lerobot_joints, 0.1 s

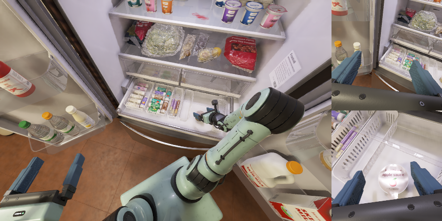R joints 67 4 4 145 113 36 12, 237 -425 888, 71 -9 -70, -13 -99 0, 88. L joints 2 -65 0 139 30 40 126, 188 186 1250, 88 -38 -29, -41 -91 -3, 94. Torso joints 327. Camera 13 -33 1597, 43 -24 -87, -49 -87 0
{"right_j1.pos": 66.7, "right_j2.pos": 3.5, "right_j3.pos": 4.2, "right_j4.pos": 144.7, "right_j5.pos": 113.4, "right_j6.pos": 35.8, "right_j7.pos": 12.3, "right_grip.pos": 94, "left_j1.pos": 1.9, "left_j2.pos": -64.8, "left_j3.pos": -0.1, "left_j4.pos": 139.0, "left_j5.pos": 29.7, "left_j6.pos": 40.1, "left_j7.pos": 125.9, "left_grip.pos": 100, "t1.pos": 327.2}

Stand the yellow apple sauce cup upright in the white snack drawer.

{"right_j1.pos": 66.7, "right_j2.pos": -10.4, "right_j3.pos": 4.1, "right_j4.pos": 142.4, "right_j5.pos": 81.6, "right_j6.pos": 33.1, "right_j7.pos": 44.5, "right_grip.pos": 94, "left_j1.pos": 1.9, "left_j2.pos": -64.9, "left_j3.pos": -0.1, "left_j4.pos": 139.0, "left_j5.pos": 29.8, "left_j6.pos": 40.1, "left_j7.pos": 125.9, "left_grip.pos": 100, "t1.pos": 327.2}
